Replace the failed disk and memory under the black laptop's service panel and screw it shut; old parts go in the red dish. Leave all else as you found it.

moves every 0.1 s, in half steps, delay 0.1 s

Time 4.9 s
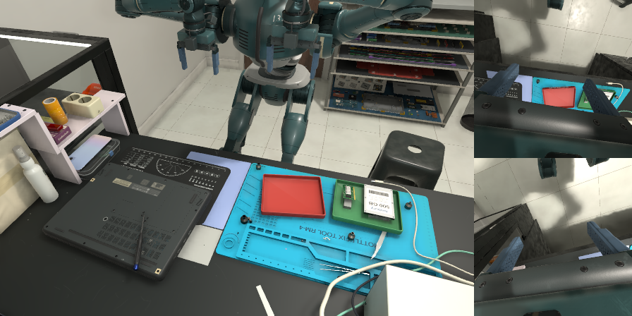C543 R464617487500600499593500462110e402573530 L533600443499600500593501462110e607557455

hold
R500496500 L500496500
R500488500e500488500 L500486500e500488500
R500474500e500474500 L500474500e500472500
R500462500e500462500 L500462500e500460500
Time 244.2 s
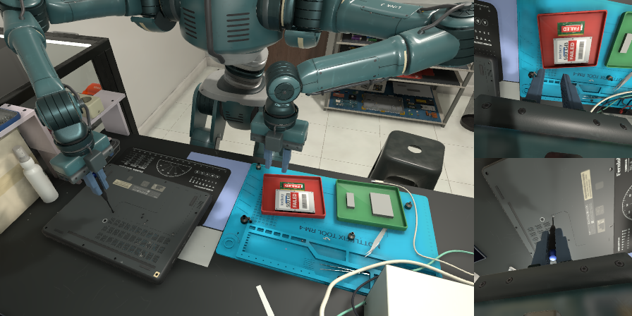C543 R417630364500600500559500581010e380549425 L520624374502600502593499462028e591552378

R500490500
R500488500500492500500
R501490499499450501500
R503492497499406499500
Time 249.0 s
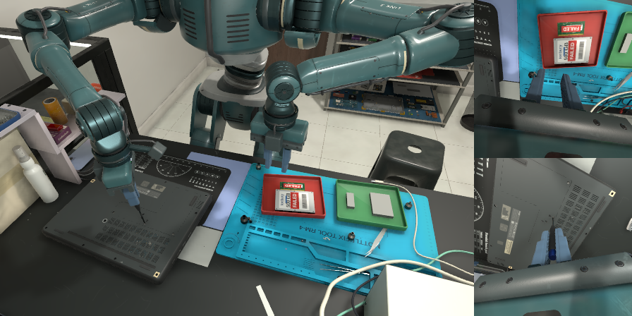C543 R439629356500600501513501401010e394558413 L520624374502600502593499462028e591552378

R499508501501620501500e500492500
R497508500501622501500
R500508500501622501500
R500508500501622501500
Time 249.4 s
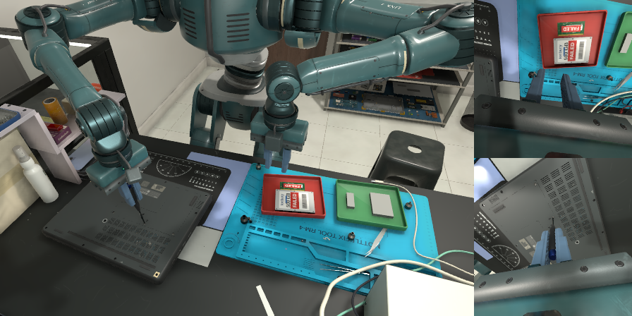C543 R439629355500600501425501434010e394556413 L520624374502600502593499462028e591552378

R500508500501622501500
R500508500501622501500
R500508500501622501500
R500508500501622501500
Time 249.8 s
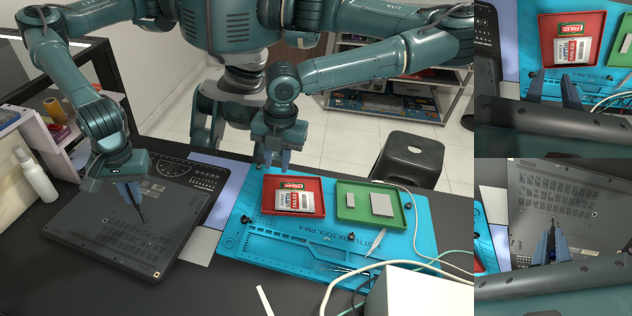C543 R439629355500600501402500517010e394556413 L520624374502600502593499462028e591552378

R500508500501622501500e504494496
R500506500501622501500
R501508501501622501500
R501506501501622501500
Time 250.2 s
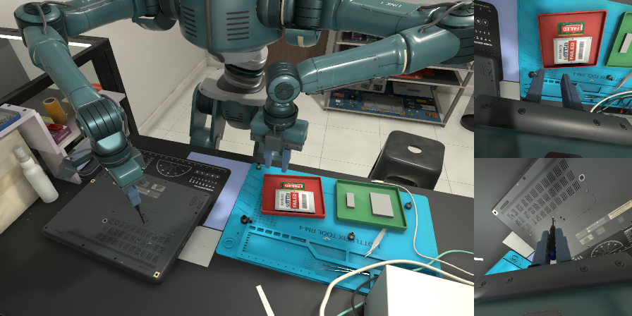C543 R439629355500600501451499587010e394554412 L520624374502600502593498462028e591551378

R501506501501622501500
R500506500501622501500
R500506500501614501500e503490500
R500506500500572500500
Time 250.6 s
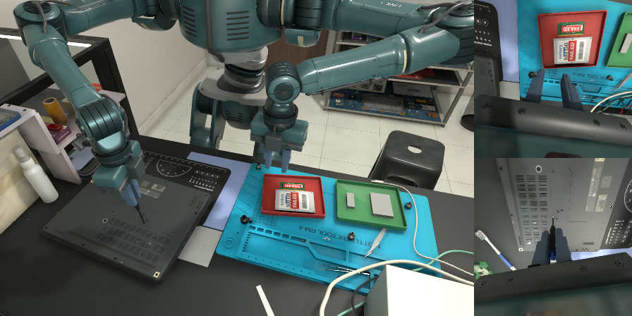C543 R439629355500600501526499597010e394554412 L520624374502600502593498462028e591551378

R500506500500528500500
hold
hold
R500498500
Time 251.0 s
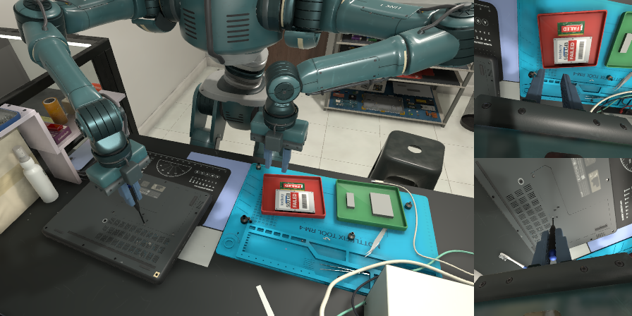C543 R439629356500600501555499583010e395552412 L520624374502600502593499462028e591552378

R500492500500492500500
R500492500499452499500
R500494500499406499500
R500500500499384499500
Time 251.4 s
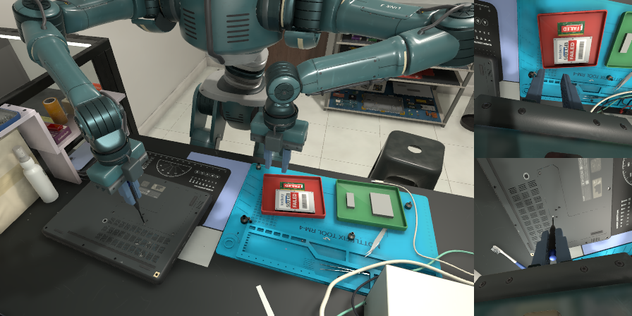C543 R439628356500600501524499597010e394552413 L520624374502600502593499462028e591552378

R501500499499380499500
R500500500499380499500
R500500500499378499500
R501500501499380499500
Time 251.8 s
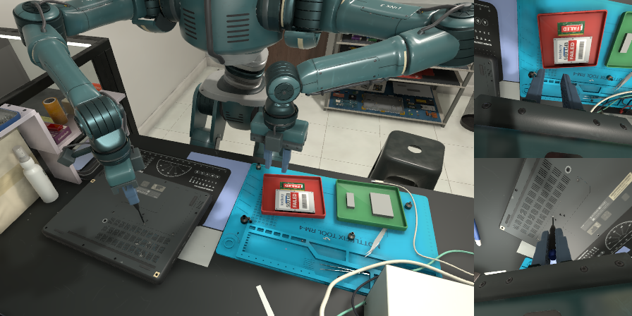C543 R439628356500600501439500580010e394554413 L520624374502600502593499462028e591552378

R500500500500380500500
R500500500500380500500
R500500500500380497500e501500499
R500500500500380497500
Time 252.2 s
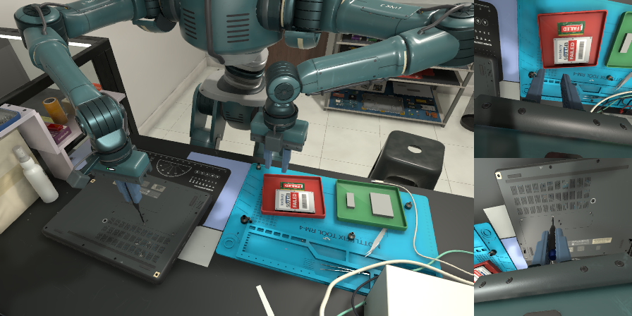C543 R439628356500600501400500504010e394555413 L520624374502600502593499462028e591552378

R500500500499378499500
R500500500499380499500
R500500500500380497500
R500500500500378497500
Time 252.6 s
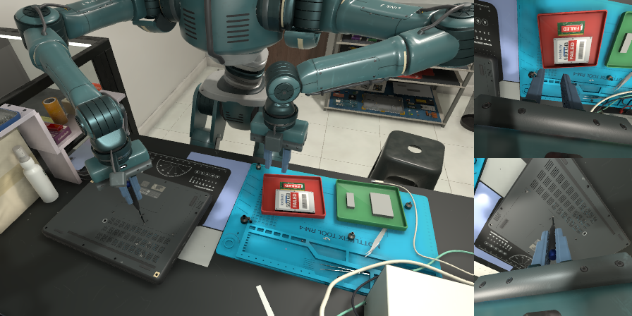C543 R439628356500600501434501425010e393556413 L520624374502600502593499462028e591552378

R500500500499378499500
R500500500499380499500
R500500500499380499500e499498499
R500502500499380499500
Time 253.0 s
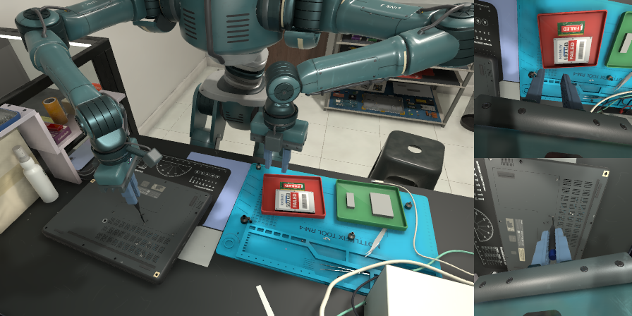C543 R439628356500600501506501400010e393557413 L520624374502600502593499462028e591552378

R500500500499380499500
R499500501501380499500
R499500501501380499500
R500502500499380499500
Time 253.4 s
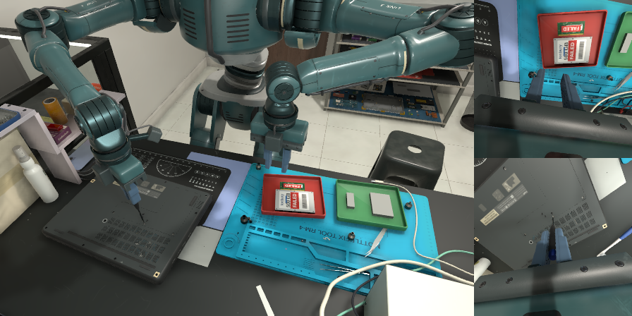C543 R439628356500600501581500441010e393558413 L520624374502600502593499462028e591552378

R501500499499380499500
R500500500499378499500
R500500500499388499500e500496500
R500500500500430500500
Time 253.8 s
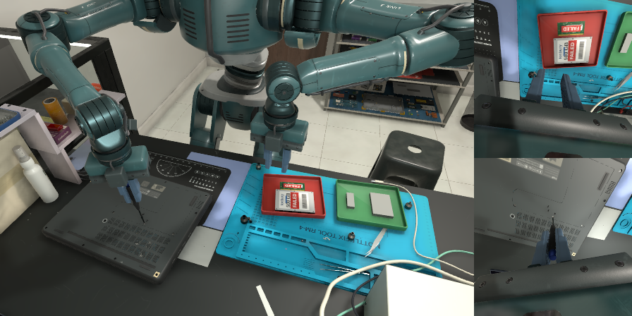C543 R439628356500600501594499533010e393558414 L520624374502600502593499462028e591551378

R500498500500472500500
R500500500
hold
hold
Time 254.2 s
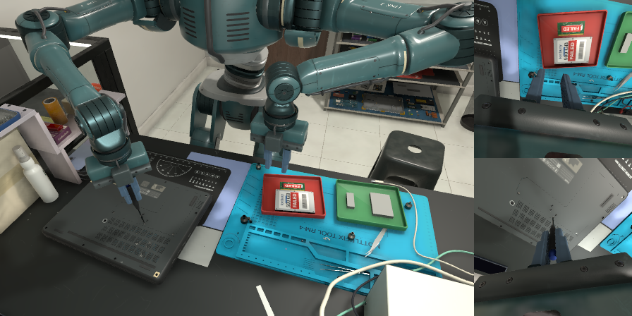C543 R439628356500600501589499545010e393558413 L520624374502600502593499462028e591551378

R500508500
R500514500500508500500
R500512500500550500500
R500508500500594500500
R500508500500616500500
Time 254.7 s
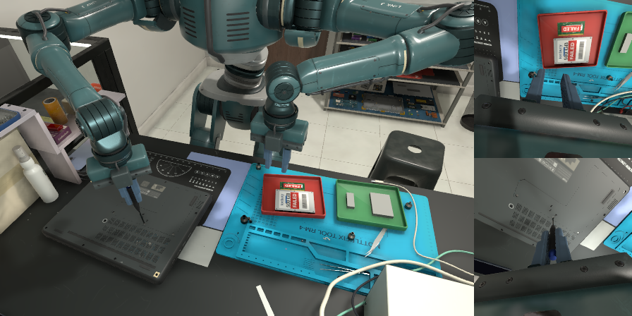C543 R439629356500600501597500522010e393559413 L520624374502600502593499462028e591551378

R500508500500622500500
R500508500500622500500
R500508500500622500500
R500508500501622501500e501496499
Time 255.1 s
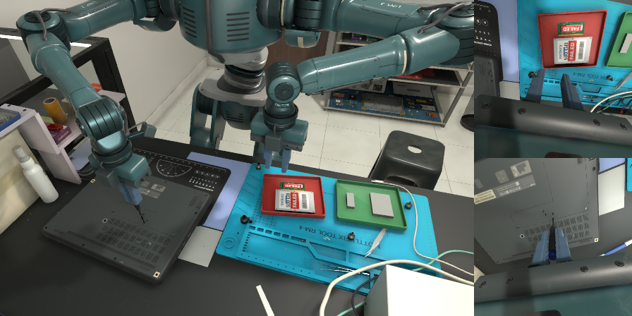C543 R439629356500600500580500440010e393559413 L520624374502600502593499462028e591551378

R500508500501624501500e503494497
R500508500501622501500
R500508500500620500500
R500506500500622500500
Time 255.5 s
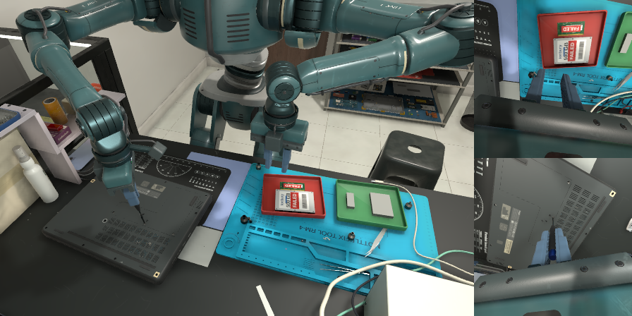C543 R439629356500600501514501401010e393558413 L520624374502600502593499462028e591552378

R500506500501622501500
R500506500501622501500
R500506500501622501500
R500506500501622501500
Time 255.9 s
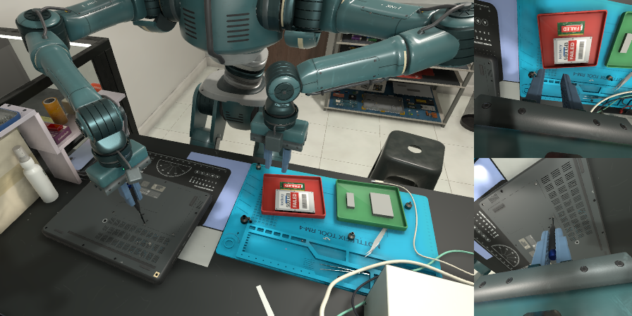C543 R439629356500600501433501426010e393558413 L520624374502600502593499462028e591552378

R500506500501622501500e501494499
R500506500501622501500
R500506500501624501500
R500506500501622501500
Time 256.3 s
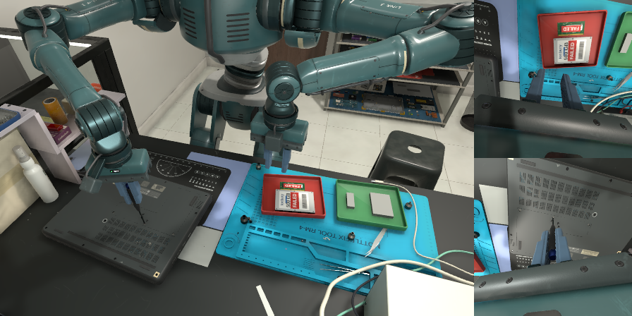C543 R439629355501600501401500516010e394556413 L520624374502600502593499462028e591552378

R500506500501622501500
R500506500501622501500
R500506500501622501500
R500506500501622501500e501492499 Le500498500
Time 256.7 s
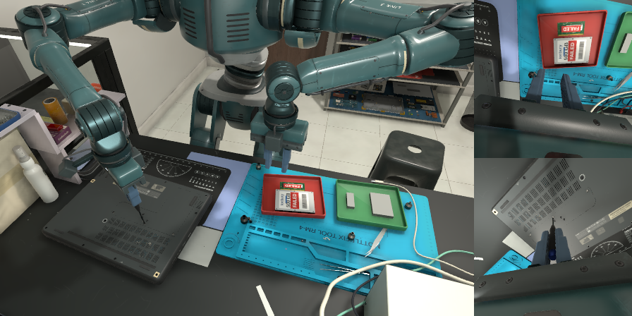C543 R439629355501600501451500587010e394556413 L520624374502600502593499462028e591552378

R500506500501622501500
R501506501501622501500
R501506501501614501500
R500498500500572500500
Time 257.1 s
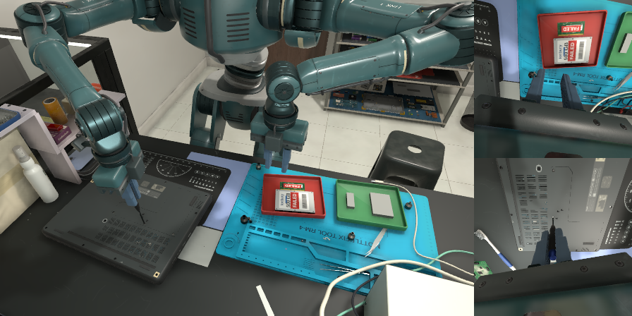C543 R439629355500600501525499597010e394554413 L520624374502600502593499462028e591551378

R500492500500520500500
R500490500500458500500
R501494501499408499500
R500500500499384499500
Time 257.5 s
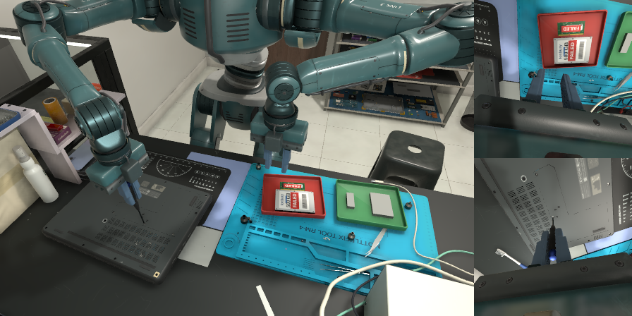C543 R439628356500600501542499591010e394554413 L520624374502600502593499462028e591551378

R500502500499380499500
R500502500499380499500
R499500501499380499500
R499500501499380499500
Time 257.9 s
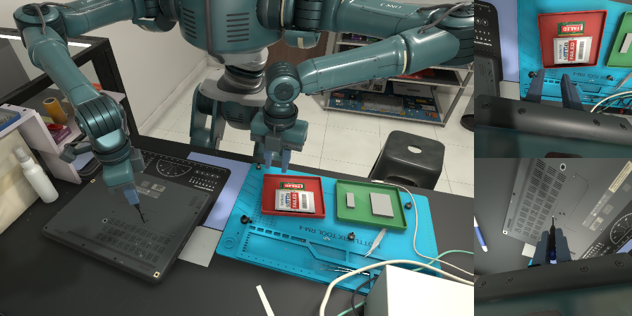C543 R439628356501600501448500586010e393556413 L520624374502600502593499462028e591551378

R500500500499380499500e503500497
R500500500499380499500
R499500499499378499500
R500500500499380499500
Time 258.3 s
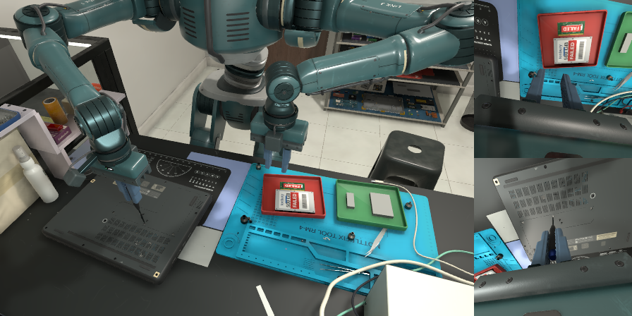C543 R439628356501600501403501525010e393556413 L520624374502600502593499462028e591551378

R500500500499380499500
R500500500499378499500
R500500500499378499500
R500500500499380499500
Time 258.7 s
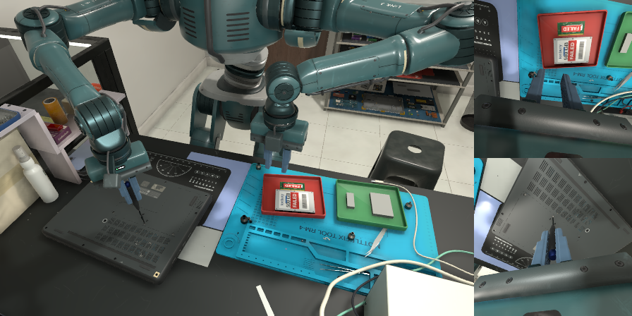C543 R439628356501600501426501432010e393557413 L520624374502600502593499462028e591551378

R500500500499380499500
R500500500499380499500
R500500500499378499500e499496501
R500500500499378499500
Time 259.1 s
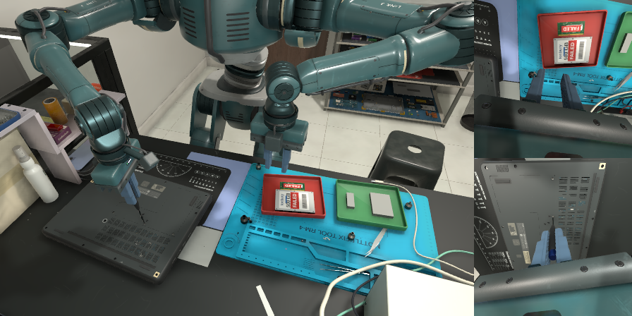C543 R439628356500600501494501400010e393558413 L520624374502600502593499462028e591551378

R501500499499380499500
R500500500499380499500
R500500500499380499500
R500500500499378499500
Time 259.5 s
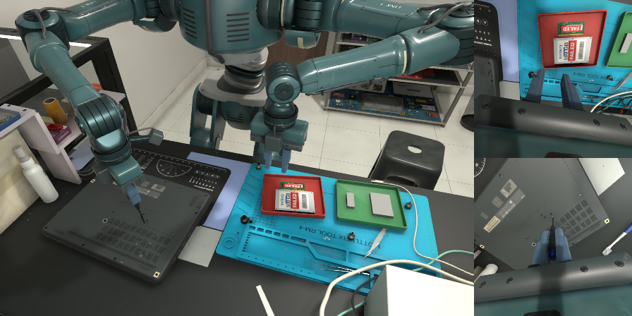C543 R439628356501600500581500441010e392558414 L520624374502600502593499462028e591551378

R500500500499380499500
R500500500499380499500
R500500500500388500500
R500500500500430500500
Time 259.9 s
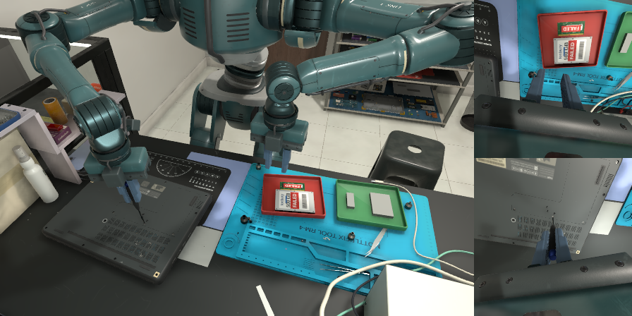C543 R439628356501600500597499525010e392559414 L520624374502600502593499462028e591551378

R500500500500474500500
hold
R500500500500500500500
R500502500
R500508500
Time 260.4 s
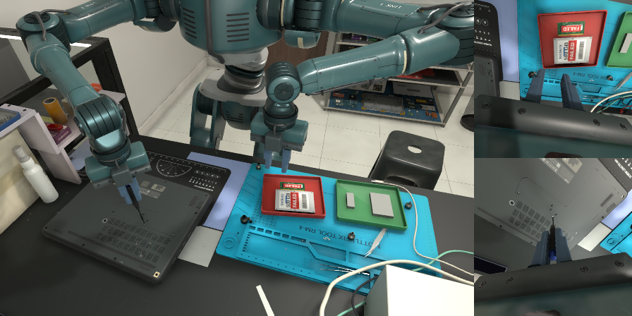C543 R439628356501600501589499545010e393559414 L520624374502600502593499462028e591551378

R500514500500508500500
R500510500500548500500e501498499
R500508500501594501500
R500508500501616501500
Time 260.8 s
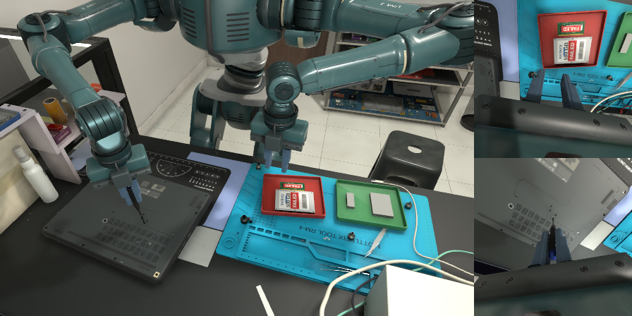C543 R439629356501600501595499532010e393559413 L520624374502600502593499462028e591551378

R500508500501620501500
R500508500501622501500
R500508500501622501500
R500508500501622501500
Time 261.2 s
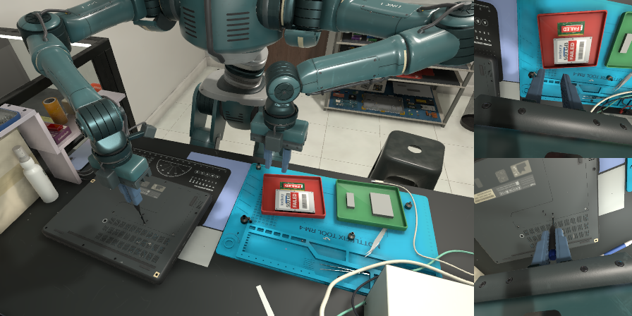C543 R439629356500600501580500440010e393559413 L520624374502600502593498462028e591551378

R500506500500622500500e500496497
R500506500500622500500 Le497502500
R501506501501622501500
R501506501501622501500
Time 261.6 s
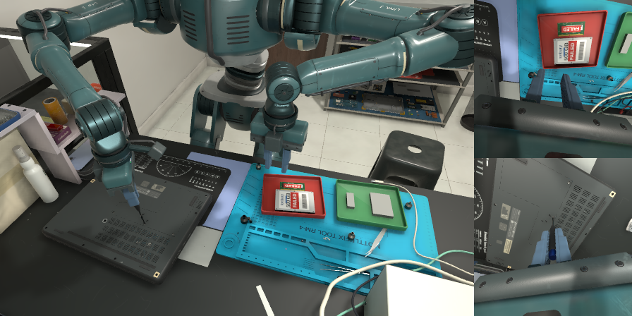C543 R439629356501600501515501401010e393558413 L520624375502600502593498462028e591552378

R500506500501622501500
R500506500501620501500
R500506500501622501500
R501506501501622501500
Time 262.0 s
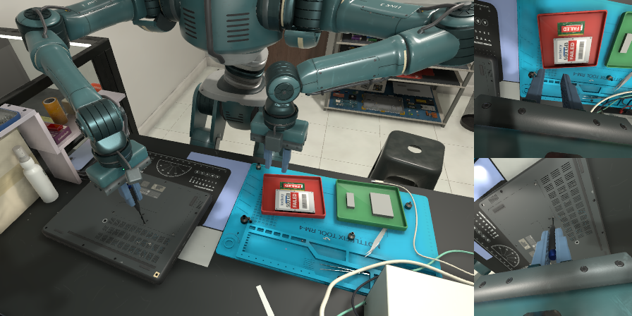C543 R439629355500600501433501426010e394557413 L520624374502600502593499462028e591551378

R501506501501620501500
R501506501501620501500
R500506500501622501500
R500506500500622500500
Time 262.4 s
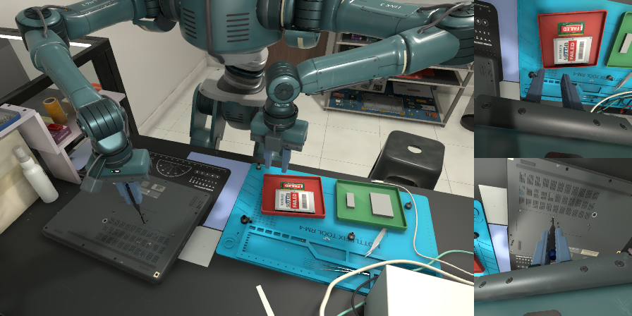C543 R439629355500600501400500505010e394557413 L520624374502600502593499462028e591551378

R500506500500622500500
R500506500500620500500
R500506500501620501500
R500506500501620501500
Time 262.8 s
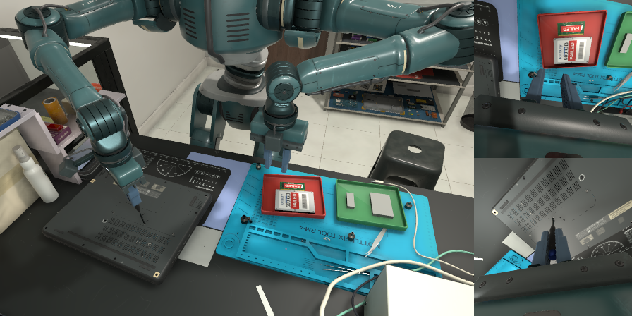C543 R439629356500600500450500587010e394556413 L520624374502600502593499462028e591551378

R500506500501622501500
R500506500500622500500
R500506500500614500500
R500498500500574500500
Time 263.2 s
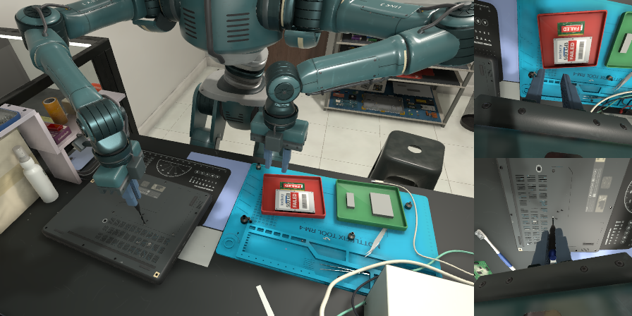C543 R439629356500600501525499597010e394556413 L520624374502600502593499462028e591551378

R500492500500518500500
R500490500500456500500
R500494500500406497500
R500500500500384497500
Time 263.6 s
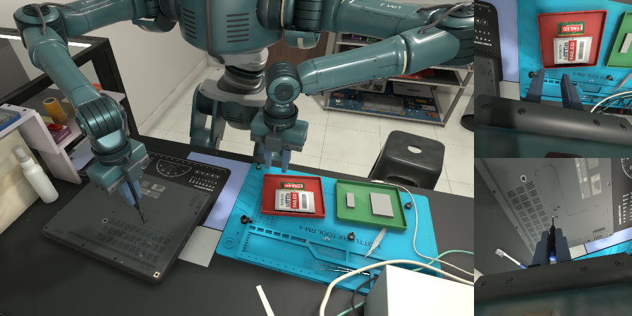C543 R439628356500600501533499594010e393556413 L520624374502600502593499462028e591551378

R500500500499380499500e501500499
R500500500499380499500
R501500499499380499500
R500500500499380499500
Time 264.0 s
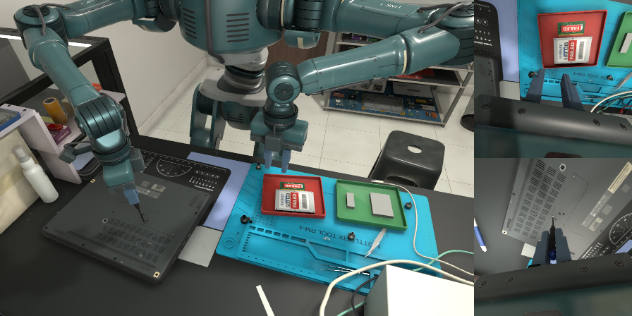C543 R439628356501600501448499586010e393556413 L520624374502600502593499462028e591551378

R500500500499378499500
R500500500499380499500
R500500500499380499500
R500500500499380499500
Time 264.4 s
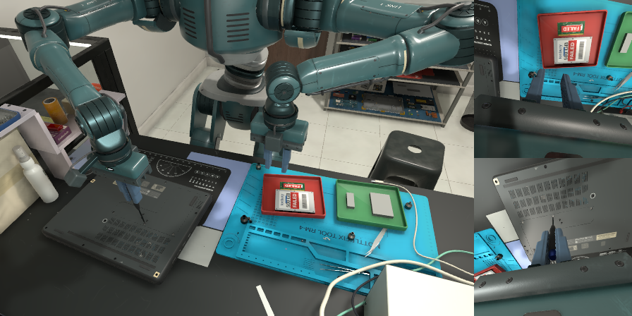C543 R439628356500600501401500514010e393557413 L520624374502600502593499462028e591551378

R500500500499380499500
R500500500499378499500e499494499
R499500499500380497500
R500500500500380497500
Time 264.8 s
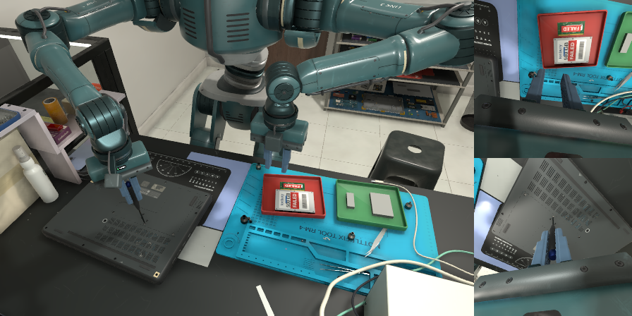C543 R439628356500600500426500432010e393557413 L520624374502600502593499462028e591552378

R500500500499380499500
R500500500499378499500
R500500500499380499500
R500500500499378499500
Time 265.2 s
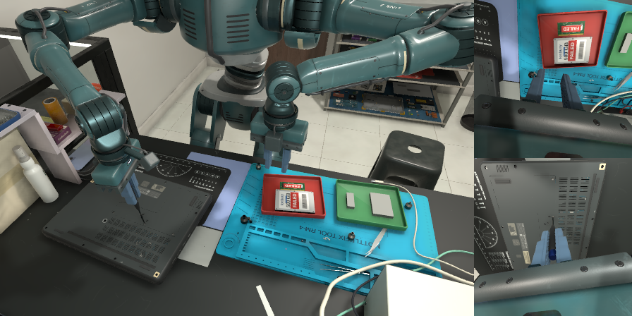C543 R439628356500600501495501400010e393558413 L520624374502600502593499462028e591552378

R500500500499380499500
R500500500499380499500
R500500500499380499500
R500500500499380499500e500494500
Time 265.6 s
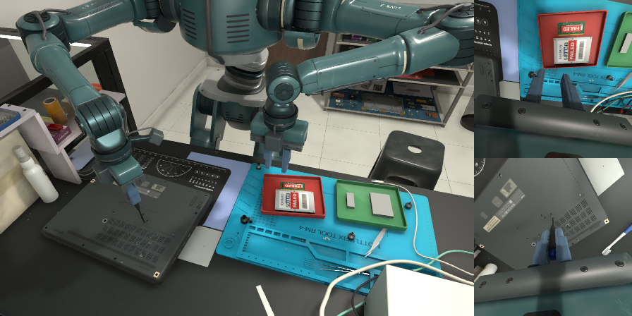C543 R439628356501600500574500433010e393559414 L520624374502600502593499462028e591552378

R500500500500380500500
R500500500500380500500
R500500500499388499500
R500500500499428499500
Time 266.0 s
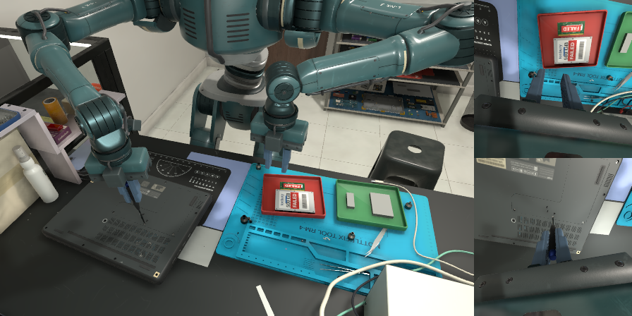C543 R439628356500600501597499525010e393559414 L520624374502600502593499462028e591551378

R500500500500472500500
hold
hold
R499508501
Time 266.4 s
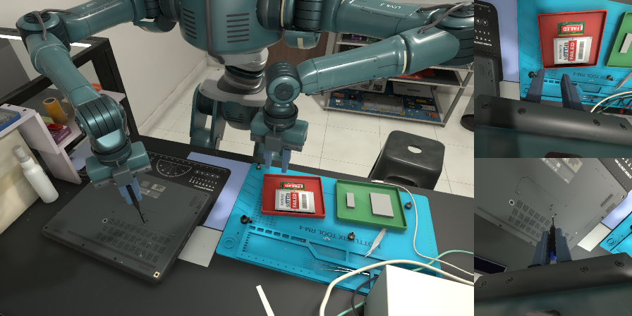C543 R439628356500600501589499545010e393559413 L520624374502600502593499462028e591551378

R499516501500508500500
R500514500500550500500
R500508500501594501500
R500508500501616501500
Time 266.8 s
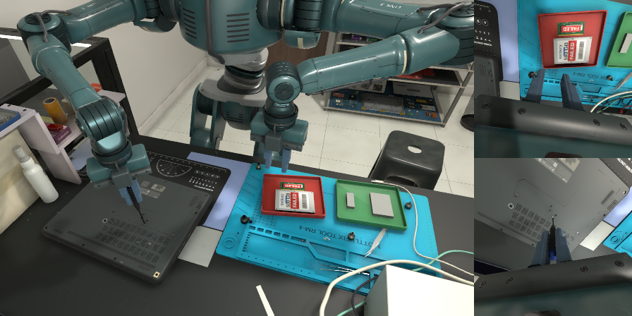C543 R439629356500600501597500523010e393560413 L520624374502600502593499462028e591551378

R500508500501622501500
R500508500500622500500
R500508500500622500500
R500508500501622501500e501498499
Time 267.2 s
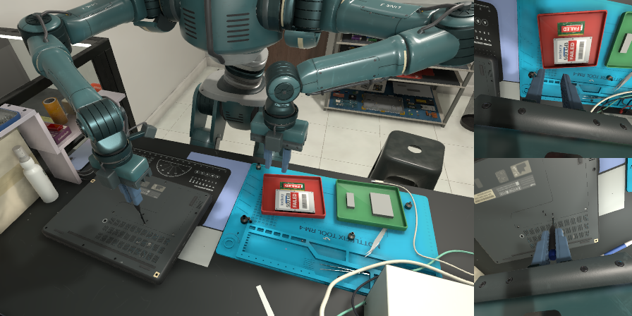C543 R439629356500600501580500440010e393560413 L520624374502600502593499462028e591551378

R500508500501624501500e501496499
R500508500501622501500e501500499
R500508500500622500500e497498503
R500508500501622501500e500502500
